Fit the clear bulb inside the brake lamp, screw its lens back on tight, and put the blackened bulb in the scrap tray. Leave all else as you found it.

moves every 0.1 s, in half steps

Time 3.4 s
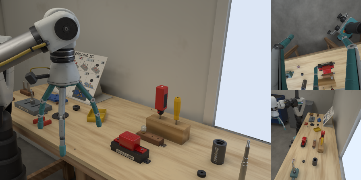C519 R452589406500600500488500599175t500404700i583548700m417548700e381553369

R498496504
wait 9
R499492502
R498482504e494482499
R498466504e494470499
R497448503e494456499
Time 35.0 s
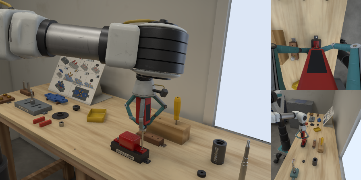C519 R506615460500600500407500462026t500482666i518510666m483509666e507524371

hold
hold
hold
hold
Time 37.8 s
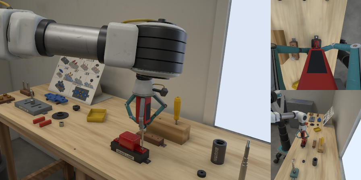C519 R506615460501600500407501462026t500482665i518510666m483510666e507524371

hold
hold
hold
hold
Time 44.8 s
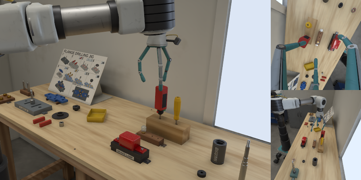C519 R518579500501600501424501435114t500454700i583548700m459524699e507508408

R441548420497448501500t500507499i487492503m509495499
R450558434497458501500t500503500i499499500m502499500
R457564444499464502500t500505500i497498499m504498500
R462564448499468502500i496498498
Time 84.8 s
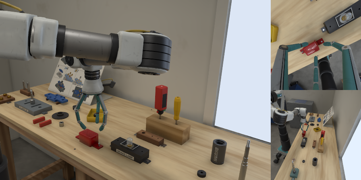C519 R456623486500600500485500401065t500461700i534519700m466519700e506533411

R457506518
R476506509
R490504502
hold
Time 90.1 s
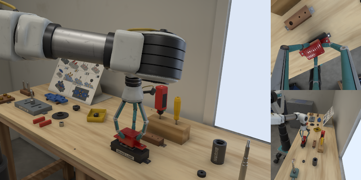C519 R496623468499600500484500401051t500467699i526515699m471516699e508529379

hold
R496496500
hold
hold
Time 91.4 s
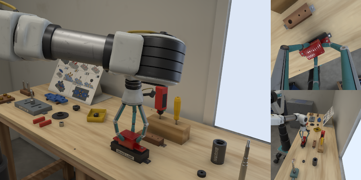C519 R496625467498600501487501401051t500467699i526515699m471516699e508530379

hold
hold
hold
R499498502
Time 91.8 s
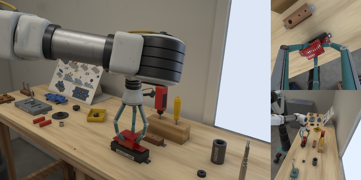C519 R496625467498600501486501401051t500467699i526515699m471516699e508530379

R499498502502502501500
R499502502
R499504502i489493498
R498506499
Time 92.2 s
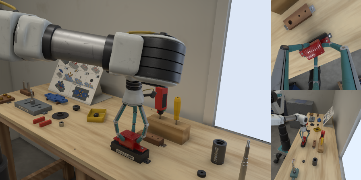C519 R496626468498600502486501401051t500467699i526515699m471516699e508530378

R498508499
R498510499
R498510499
hold
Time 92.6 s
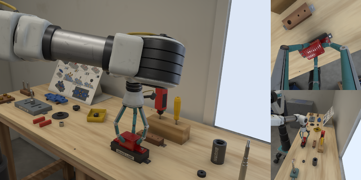C519 R496627468498600502486501401052t500467699i527515699m471516699e508531379

hold
hold
hold
hold
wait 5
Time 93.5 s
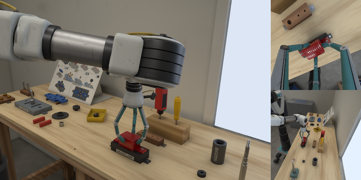C519 R496627468498600502486501401052t500467699i527515699m471516699e508531379

Rt499513498i489494497m516486495
hold
hold
hold
Rt499514497
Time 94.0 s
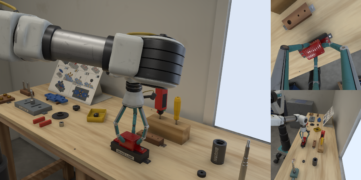C519 R496627467498600502486501401052t500467699i527515699m471516699e508531379

hold
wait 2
R497496501
R497492501
R497488501
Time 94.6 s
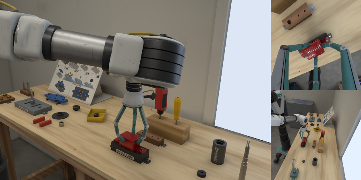C519 R496627468498600502486501401052t500467699i527515699m471516699e508531379

R497484501
R497482501
R496482500
Rt499513497
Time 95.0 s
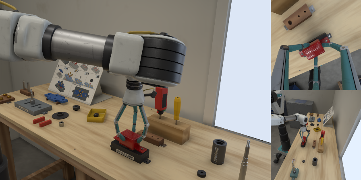C519 R496625467498600502485501401052t500467699i527515699m472516699e508530378

R495486502
hold
hold
hold
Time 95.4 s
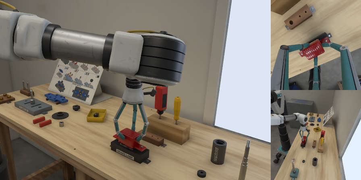C519 R496624468498600502486501401052t500467699i527515699m471516699e508530378

hold
hold
hold
hold
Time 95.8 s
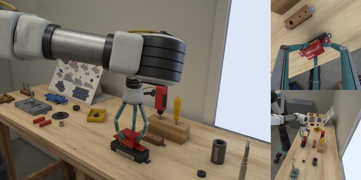C519 R496624468498600502486501401052t500467699i527515699m471516699e508530378

R496496498498500495500
R496496498495500491500
hold
Rt499513497i490495497m515485495
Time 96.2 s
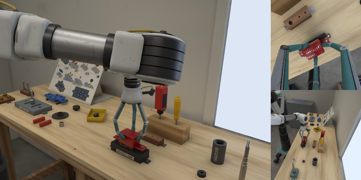C519 R496624467501600500486500401052t500467699i527515699m471516699e508530379

R497498501
hold
hold
R496500500
R496502500
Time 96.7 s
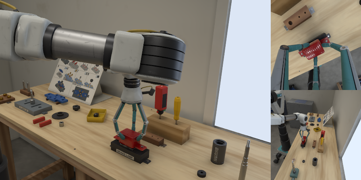C519 R496624467502600500486500401052t500466699i526515699m471515699e508530380

R496504500
R497504501
hold
R497502501t499513497i491494498m516487495
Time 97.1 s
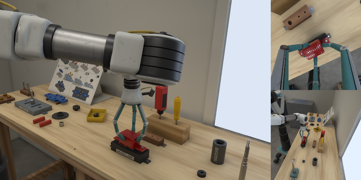C519 R496625467502600499486500401052t500466699i526515699m471515699e508530380

hold
hold
hold
R497498501500496500500
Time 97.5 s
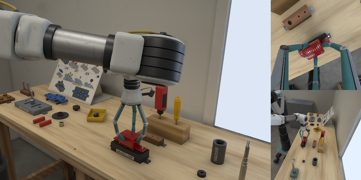C519 R496625467502600499486500401052t500466699i526515699m471515699e508530380

R497498501502494501500
hold
hold
hold
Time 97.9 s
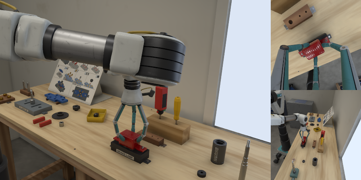C519 R496626468501600500488500401052t500466699i526515699m471515699e508530380

hold
R497496501500498500500
R499494502500496500500
hold
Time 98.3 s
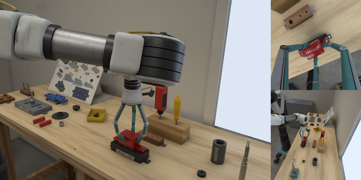C519 R496625468501600500489500401052t500466699i526515699m471515699e508530380

hold
hold
R497498501
hold
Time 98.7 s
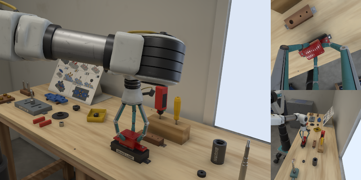C519 R496625468501600500490500401052t500466699i526515699m471515699e508530380

hold
hold
hold
R496498498t499513498i491493498
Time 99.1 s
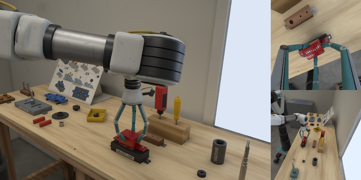C519 R496625468501600500490500401052t500466699i526515699m471515699e508530380

R496498498499502497500
R495500498499504497500
R495500498499506497500t499515497m517486495
hold
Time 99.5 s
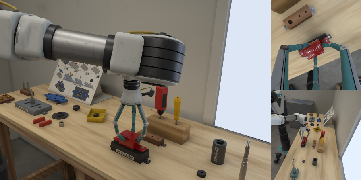C519 R496626467502600500488500401052t500466699i527514699m471515699e508531380

hold
Rt499514497
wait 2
R498498499500504500500
R496498498502506501500e500496491
R496500498e500496491
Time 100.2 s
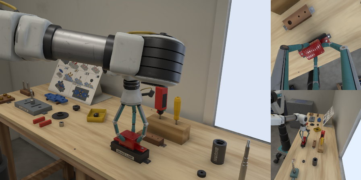C519 R496626467502600500486500401052t500466699i527514699m471515699e508531380

R496502498
R497502501t499513497i492496498m515486495
R497504501
R497506501
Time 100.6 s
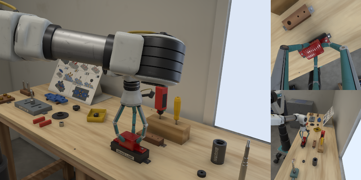C519 R496627467502600501485501401051t500466699i526514699m472516699e508530379

hold
R496504500
Rt499513498m514485496
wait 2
Rt499509499i495498499m511488497
Rt499491504i511507504m494498503
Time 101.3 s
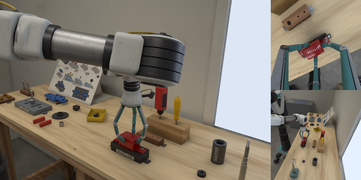C519 R496627467502600501485501401051t500466699i526514699m472516698e508531380

Rt500468505i527517505m469515506
Rt500449502i549529502m457525503
Rt500449497i541524498m454531498
Ri527516496m472520495
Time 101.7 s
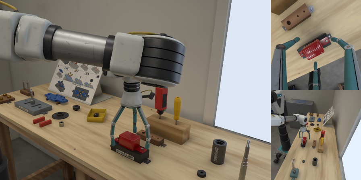C519 R496628467502600501485501401150t500416702i570540703m430539703e508531380

Rt500487497i513508496
Ri507504498
R498498499
R498482499t500506500i495497500m504497500
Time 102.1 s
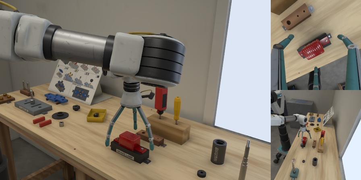C519 R496628467502600501485501401175t500404699i583548699m417548700e508531380

R498452499t500511500i489494500m509494500
R504416511500506500500t500512500i490494500m510494500
R515390526500520500500t500512500i490494500m509495500
R525378548500534500500t500512500i490494500m509495500
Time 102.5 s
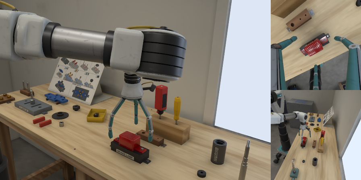C519 R497618468502600501482501402152t500418700i571541700m428541700e509527379

R536378566499548502500t500512500i490494500m509495500e506446551
R545380577499558502500t500512500i490494500m509495500e506442562
R549382583499562502500t500512500i490494500m509495500
R551384583499564502500t500512500i490494500m509495500
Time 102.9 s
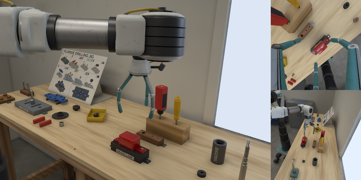C519 R504599479501600500454500411122t500434700i558533700m439535700e509518388

R551384583499564502500t500512500i490494500m509495500
R553400584500560500500t500512500i490494500m509495500
R552422586500556500500t500512500i489494500m509495500
R552450586500548500500t500505500i496498500m510494500e486476588
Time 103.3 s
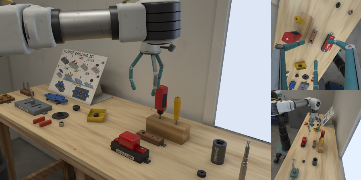C519 R513582493500600500427500432094t500449700i545526700m451529700e508511401

R551474583500542500500t500504500i496498500m509495500e483484589
R550490581501538498500t500504500i495497500m503498500
R549498578501534498500t500510499i488493499m507496499
R545500572501532498500t500501500i499499500m502499500
